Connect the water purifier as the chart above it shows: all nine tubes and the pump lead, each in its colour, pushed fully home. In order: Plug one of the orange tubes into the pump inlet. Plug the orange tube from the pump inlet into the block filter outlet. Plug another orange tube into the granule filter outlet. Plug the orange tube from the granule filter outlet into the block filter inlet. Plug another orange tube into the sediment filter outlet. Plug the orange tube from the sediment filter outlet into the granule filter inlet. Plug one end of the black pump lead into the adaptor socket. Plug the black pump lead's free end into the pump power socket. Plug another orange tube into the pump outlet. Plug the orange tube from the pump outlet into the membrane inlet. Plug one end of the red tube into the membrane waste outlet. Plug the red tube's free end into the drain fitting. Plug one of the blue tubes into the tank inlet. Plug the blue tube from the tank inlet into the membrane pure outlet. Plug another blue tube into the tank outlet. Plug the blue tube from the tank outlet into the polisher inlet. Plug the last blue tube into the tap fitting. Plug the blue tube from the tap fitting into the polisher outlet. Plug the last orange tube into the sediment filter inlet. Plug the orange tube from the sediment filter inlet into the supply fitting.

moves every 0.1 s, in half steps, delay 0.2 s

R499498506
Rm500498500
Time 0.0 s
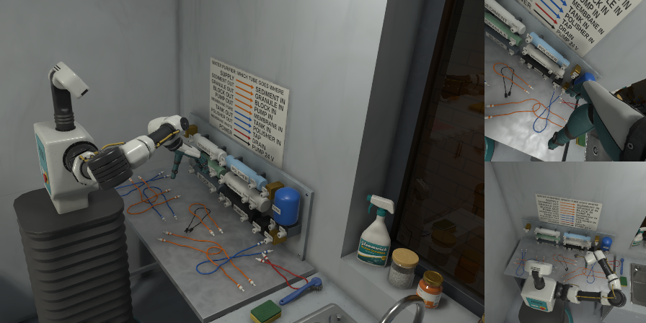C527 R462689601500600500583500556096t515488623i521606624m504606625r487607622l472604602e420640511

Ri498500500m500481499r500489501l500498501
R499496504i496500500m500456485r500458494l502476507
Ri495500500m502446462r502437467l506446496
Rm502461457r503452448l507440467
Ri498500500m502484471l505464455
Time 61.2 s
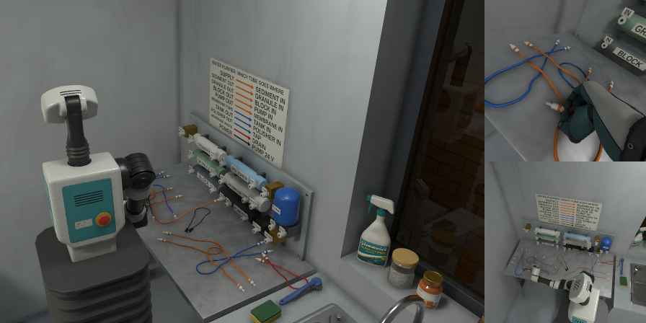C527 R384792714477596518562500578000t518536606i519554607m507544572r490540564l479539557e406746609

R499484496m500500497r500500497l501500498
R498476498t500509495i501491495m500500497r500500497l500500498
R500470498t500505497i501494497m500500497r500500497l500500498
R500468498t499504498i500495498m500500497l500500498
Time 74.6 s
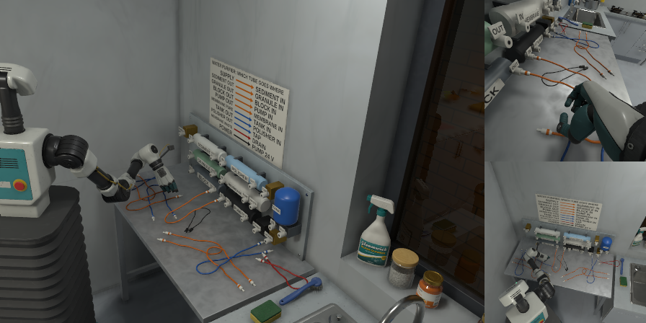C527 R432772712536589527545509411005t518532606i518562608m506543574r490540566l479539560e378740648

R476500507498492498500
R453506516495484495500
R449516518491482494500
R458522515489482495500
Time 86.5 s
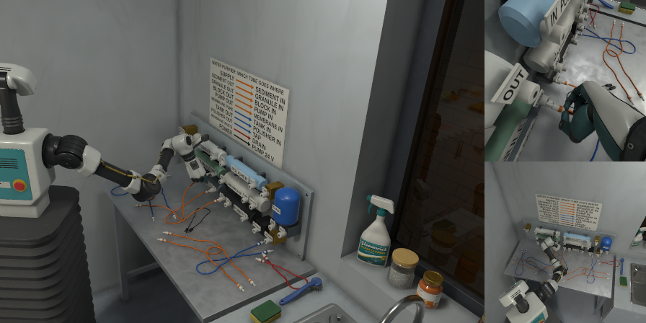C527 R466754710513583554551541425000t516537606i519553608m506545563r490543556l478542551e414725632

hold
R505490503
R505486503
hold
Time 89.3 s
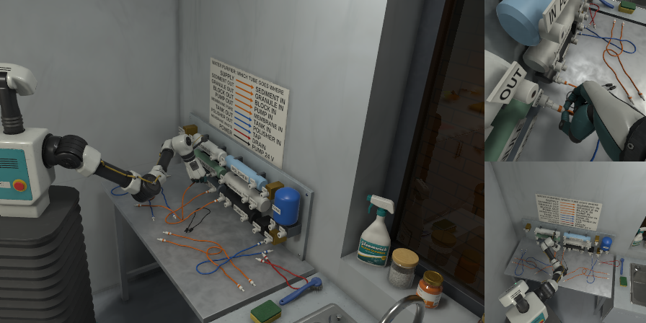C527 R465755710513583554551541425000t516537607i519553609m506545563r490543556l478542551e414726631

R502498498t502506497i501494496
R507496504
R509496506
R505496503
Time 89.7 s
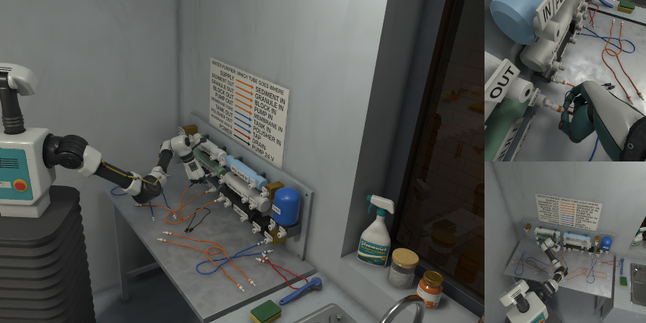C527 R465756709513583554551541424000t516537607i519553609m506545563r490543556l478542551e414726631

R502496500
hold
Rt502507497i501493496
Rt502509496i502492495
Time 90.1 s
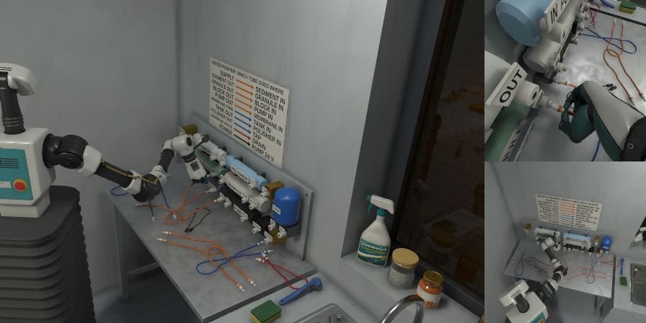C527 R466756710513583554551541425000t516537607i519553609m506545563r490543556l478542551e414726633

Rt502510495i502491494
Rt502511494i502490493
Rt502512494i501488493
Rt502512493i501488492
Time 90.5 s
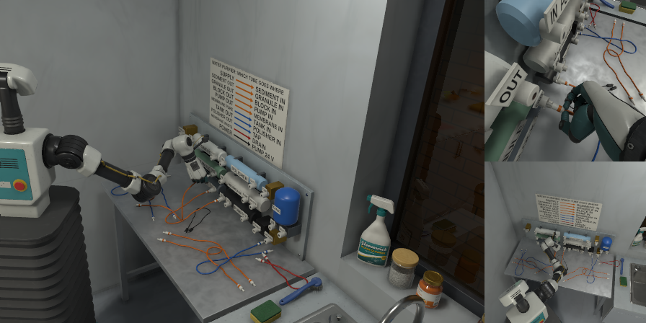C527 R466756710513583554551541424000t517537607i520553609m506545563r490543556l478542551e414726633

R500492500
R502488498
R504484499
R506484499
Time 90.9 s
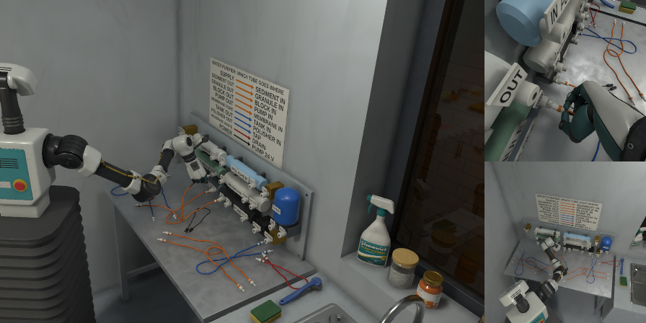C527 R466755710513583554551541425000t516537607i519553609m506545563r490543556l478542551e414725633

R506490499
R506494501
R502492500
R500484500
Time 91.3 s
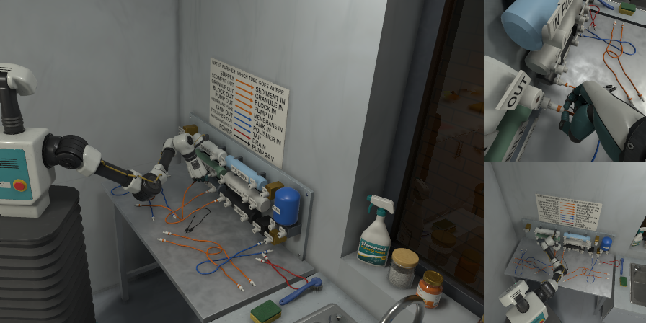C527 R467754710512584554551541425000t516537607i519553609m506545563r490543556l478542551e414725633

R500488500
R500494500
hold
hold
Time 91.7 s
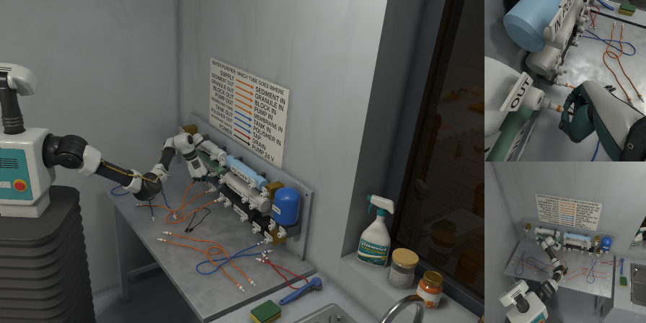C527 R467753710512584553551541424000t516537607i519553609m506545563r490543556l478542551e414724633

R502494500
R504496501
R505496505
R506494510
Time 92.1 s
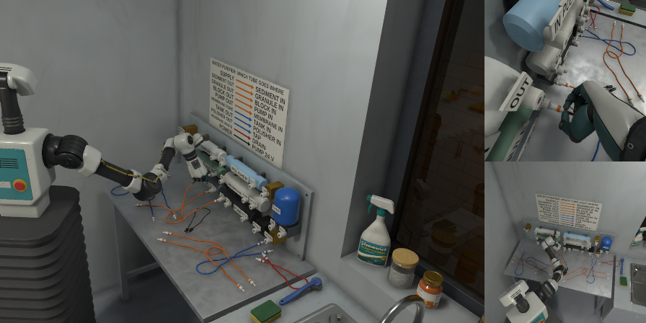C527 R467754710512584553551541424000t516537607i519553609m506545563r490543556l478542551e414724634

R509492514
R511490515
R513486515
R517484514
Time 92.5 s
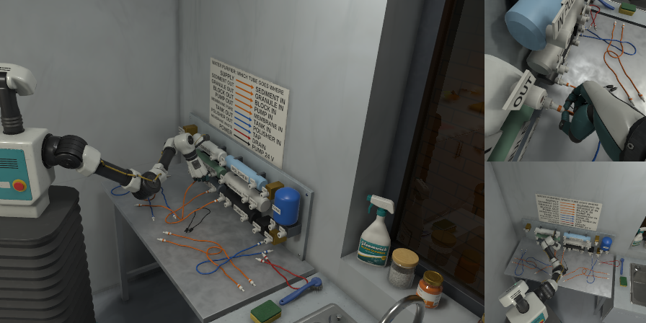C527 R468754711512584553551541424000t516537606i519554609m506545563r490543556l478542551e413724636

R522484511
R523486509
R517490508
R513494507
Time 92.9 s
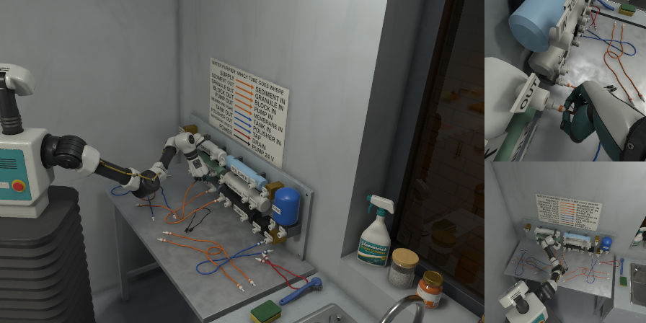C527 R469753712512584553551541424000t513538606i519555609m506545563r490543556l478542551e413723637

R505494503
R498494500
R495494497
R493492496
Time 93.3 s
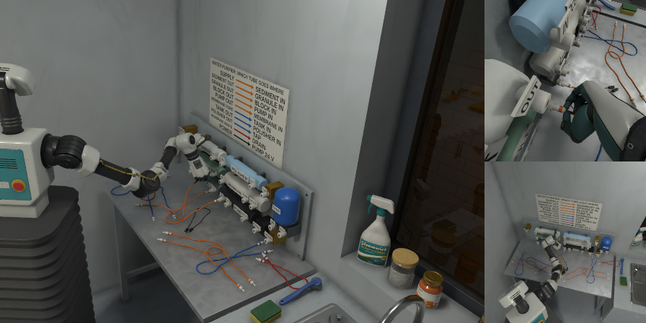C527 R469754712513583554551541424000t514538606i519554609m506545563r490543556l478542551e413724636

hold
hold
R498492500
R503492503
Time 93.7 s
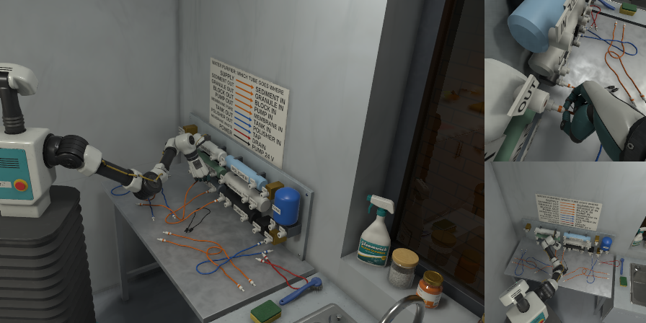C527 R469754711513583554551541424000t514538606i519554609m506545563r490543556l478542551e414724635

hold
hold
hold
Rt504510495i502489493m500500501r500500501
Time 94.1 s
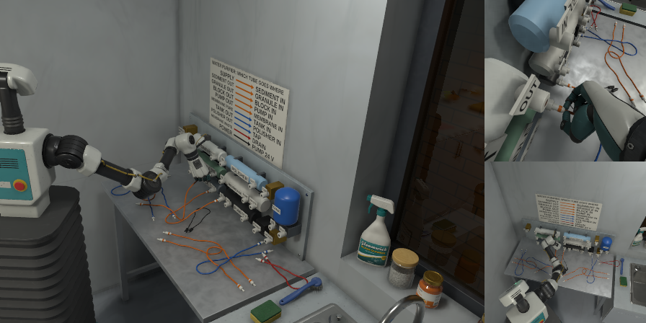C527 R469754712512584553551541424000t514538606i519554609m506545563r490543556l478542551e413724636

Rt504504498i501496496m500499505r500498503l500500502
Rt503497500i499504498m500501507r500499505l501498503
Rt503494502i499507499m500499509r500499505l501497507
Rt503494501i499506499
Rr500500502
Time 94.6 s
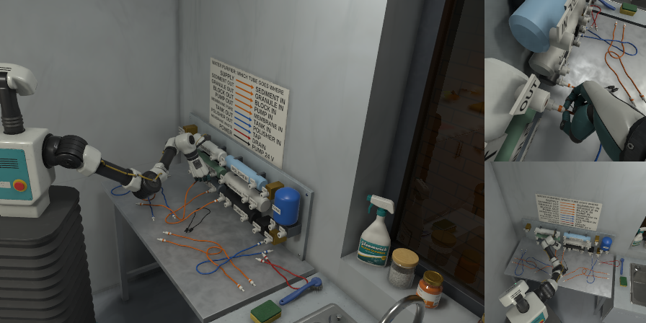C527 R469753712513583554551541425000t516536606i518557608m506544569r490542560l479540554e413724636

Rt500499499m500500502r500500502l500500502
Rr500500502
R493492494498494498500i500499500r500500502
R486486489496484491500i500499500
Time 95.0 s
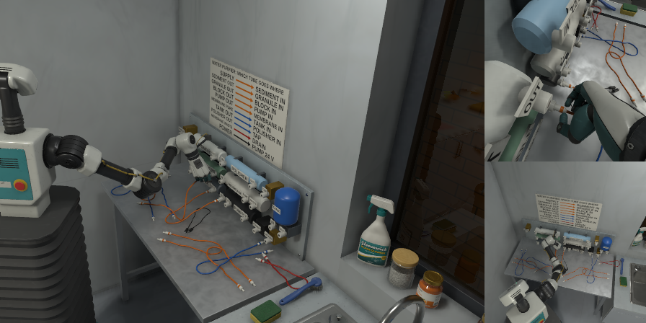C527 R470753712513583554551541425006t518532606i518562608m506543574r490541564l479539559e413724636

R473480482495468487500r500499501
R455480480491454486500r500499501
R441482481489444485500
R431488487488442487500
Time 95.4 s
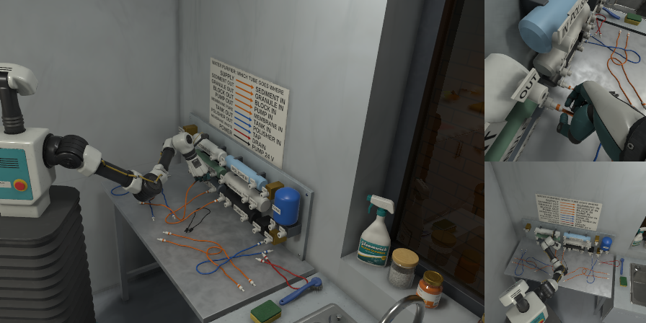C527 R466751710510584553566534433006t517532606i518562608m506543575r490541565l479539559e417725627

R426492490488440491500
R424496494487440495500
R417500496488440497500
R412502499490440498500
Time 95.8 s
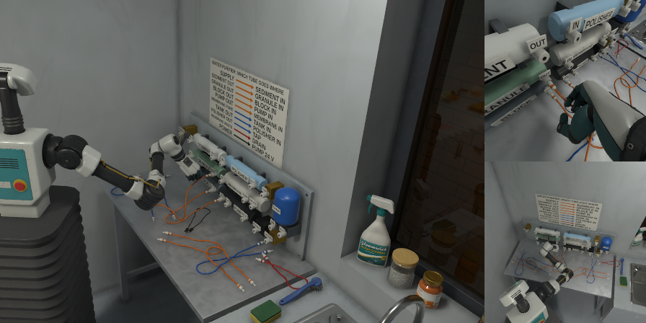C527 R448749706493589545593522471006t517532606i518562608m506543575r490540566l479539559e422724614

R406502500494438501500
R402506501495440505500
R399508503496440507500
R394510506500440510500
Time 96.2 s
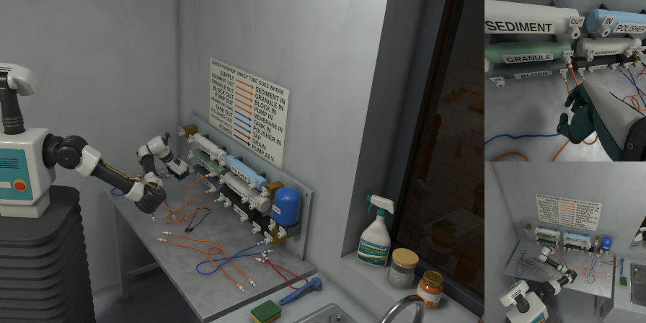C527 R431750706478591534598520508006t517532606i518562608m506543575r490540566l479539559e423723608

R394512506501442513500
R400512507503448513500
R417510506506456511500
R438506505506466510500
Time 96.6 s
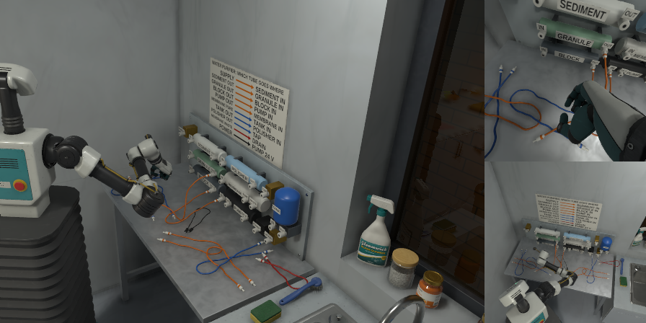C527 R408753706460589520583527548006t517532606i518562608m506543575r490540566l479539559e419729607

R460504504505476507500
R479500502503484503500
R490498500
R496496501500498500500
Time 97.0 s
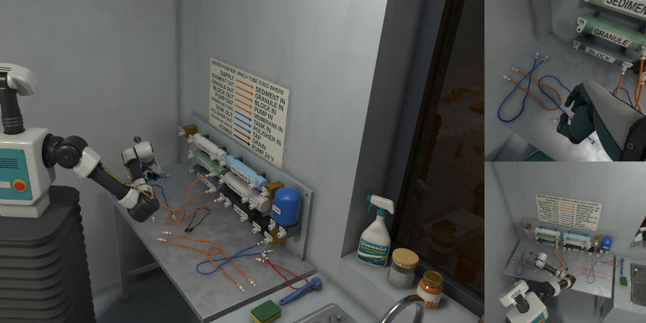C527 R396755706450586512568529568006t517532606i518562608m506543575r490540566l479539559e417731606

hold
R498498502
hold
B500498500
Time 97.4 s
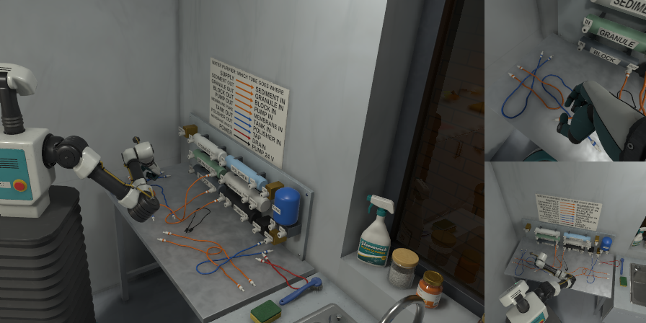C527 R396755706450586512567529568006t517532606i518562608m506543575r490540566l479539559e417731606

B500491500
B499481500
B499472500
B499465499
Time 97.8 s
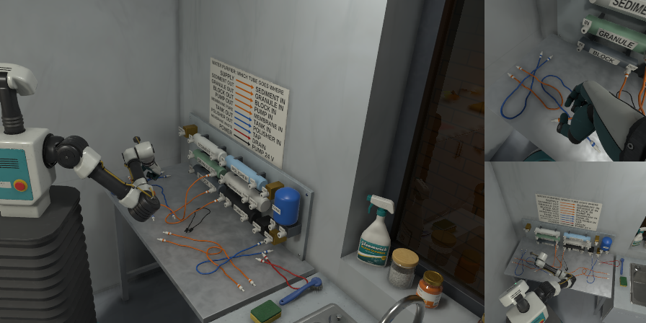C527 R400755706451586512567529568006t517532606i518562608m506543575r490540566l479539559e421731606

B499460499
B499457499
B499458499
B499461500
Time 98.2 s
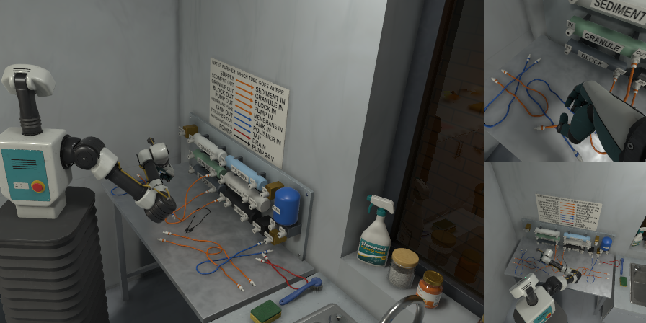C527 R417755705450586512567530568006t517532606i518562608m506543575r490540566l479539559e438730605

B499467500
B499473499
B499483499
B500493500
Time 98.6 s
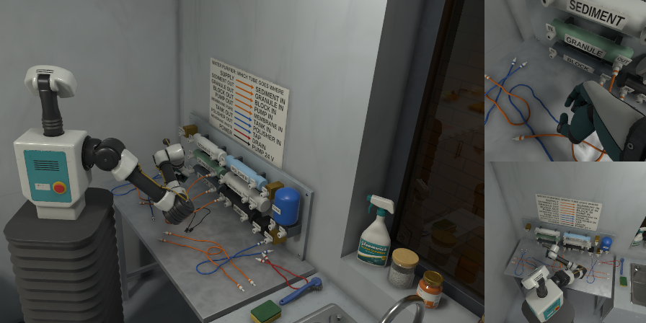C527 R433755705450586512567530568006t517532606i518562608m506543575r490540566l479539559e452731605

hold
hold
hold
hold
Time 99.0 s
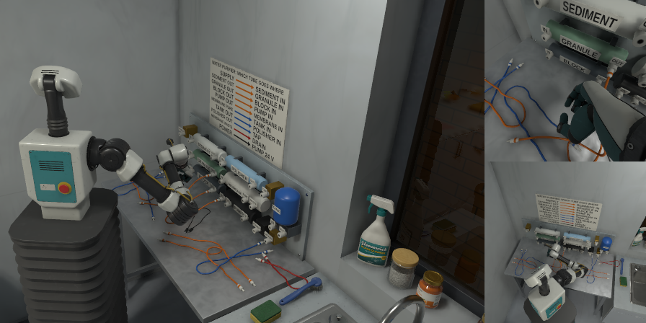C527 R433755705450586512567529568006t517532606i518562608m506543575r490540566l479539559e454732605

hold
hold
hold
hold
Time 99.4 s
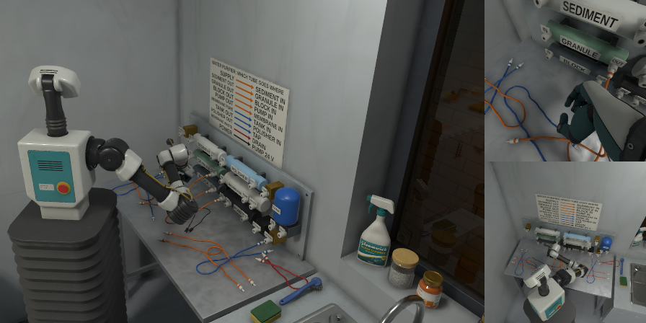C527 R434755705450586512567530568006t517532606i518562608m506543575r490540566l479539559e454731605

hold
hold
R490496498503490497500
R479494493506476493500
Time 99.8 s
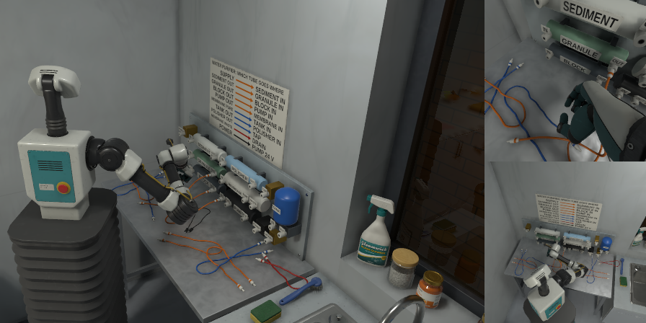C527 R434755705450586512567529568006t517532606i518562608m506543575r490540566l479539559e454731605

R458492487508462490500
R443492481511454488500
R431492477515448489500
R427492476518448492500
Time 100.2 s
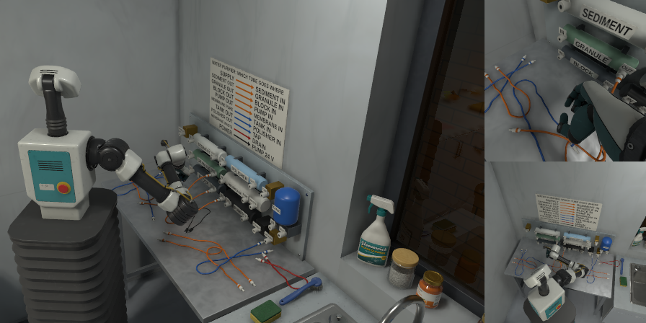C527 R427754702454589505550521584006t517532606i518562608m506543575r490540566l479539559e453732603

R430496474518452494500
R433498477517456496500
R447502482516466500500
R458508487512474501500
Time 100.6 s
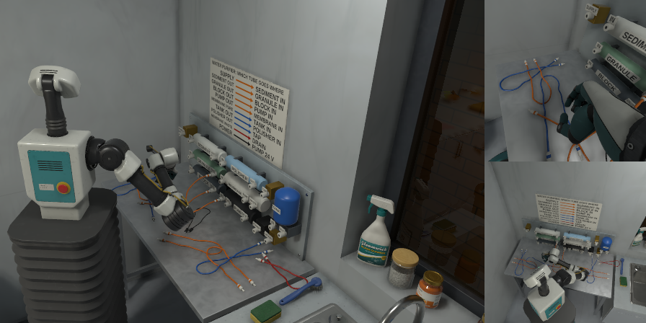C527 R412753696458591501517507598006t517532606i518562608m506543575r490540566l479539559e450736598

R473510492508484500500
R484508499504492501500
R492504500
R498500502500498500500
